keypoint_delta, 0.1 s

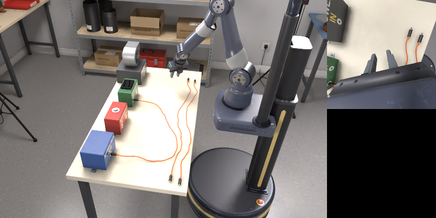R 76 924 1518, -15 91 38, 93 1 36, 30. Camera 1824, 0 62 79, 100 -1 0

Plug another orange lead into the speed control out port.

R523500523515499513520498498
